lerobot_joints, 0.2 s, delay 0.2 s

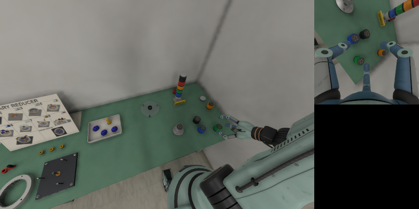R joints 72 21 141 73 55 -97, 240 -224 182, 64 29 -71, 65 -69 31, 77, tips 0 -50 147, 39 22 147, -39 22 147. Torso joints 286. Base. Camera 44 198 748, 58 -10 -81, -17 -99 0
{"j1.pos": 71.6, "j2.pos": 21.1, "j3.pos": 140.7, "j4.pos": 72.9, "j5.pos": 55.0, "j6.pos": -97.0, "grip.pos": 54, "thumb_x.pos": 0.0, "thumb_y.pos": -50.0, "thumb_z.pos": 146.8, "index_x.pos": 38.9, "index_y.pos": 22.5, "index_z.pos": 146.9, "middle_x.pos": -38.9, "middle_y.pos": 22.5, "middle_z.pos": 146.9, "t1.pos": 286.2, "forward.pos": 0.0, "left.pos": 0.0, "turn_left.pos": 0.0}

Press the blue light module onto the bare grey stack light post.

{"j1.pos": 55.6, "j2.pos": 22.2, "j3.pos": 139.7, "j4.pos": 74.7, "j5.pos": 40.0, "j6.pos": -114.0, "grip.pos": 39, "thumb_x.pos": 0.0, "thumb_y.pos": -43.3, "thumb_z.pos": 145.8, "index_x.pos": 32.4, "index_y.pos": 18.9, "index_z.pos": 145.7, "middle_x.pos": -32.4, "middle_y.pos": 18.9, "middle_z.pos": 145.7, "t1.pos": 286.2, "forward.pos": -0.1, "left.pos": 0.0, "turn_left.pos": 0.0}
